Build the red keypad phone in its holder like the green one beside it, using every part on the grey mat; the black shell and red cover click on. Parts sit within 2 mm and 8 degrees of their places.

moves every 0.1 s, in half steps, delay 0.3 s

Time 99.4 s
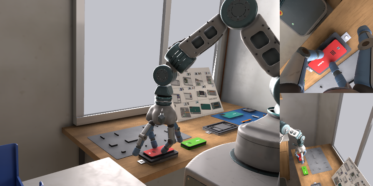C512 R523590455499600500438499579027t500478657i606500651m500524657r393500651e571474435

hold
hold
R502514500t500504499
R502502500t500497500i505500497m500499500r496500498
R502498500t500485501i511500493m500513501r489500492
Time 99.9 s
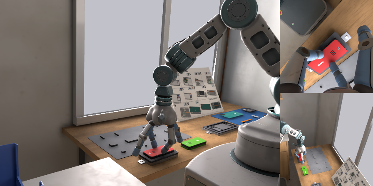C512 R523590455499600501438499579027t500478657i606500651m500524657r393500651e571474435

R502494498t500476501i513500491m500522501r486500490
R500484498t500479500i512500491m500523500r488500490
R500476500i509500493m500514500r492500493
R502468500t500496500
R506460497
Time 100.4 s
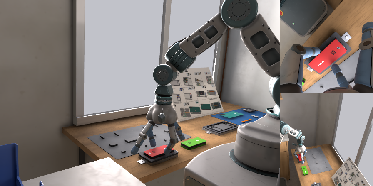C512 R524589455500600500438500579059t500460658i617500644m500538658r381500643e571474435

R509436495
R513414494
R515404494
R515408494e549480474
R511430495
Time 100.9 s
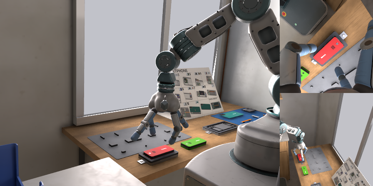C512 R526573454499600500438499578075t500453658i624500638m500547658r376500638e581467431

R508456497
R502482500
hold
R500500500
hold
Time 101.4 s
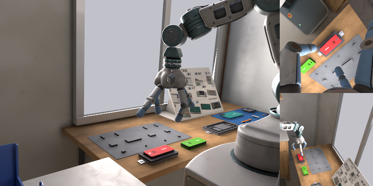C512 R528557453499600500438499578075t500453658i624500638m500547658r376500638e589463427

hold
hold
hold
hold
hold
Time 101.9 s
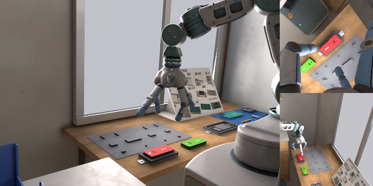C512 R528557453500600500438500579075t500453658i624500638m500547658r376500638e589463427

hold
hold
hold
hold
hold
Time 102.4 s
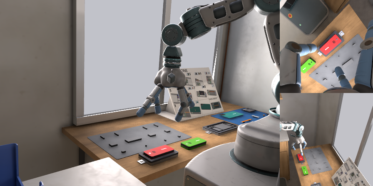C512 R528557453500600500438500579075t500453658i624500638m500547658r376500638e589463427

done
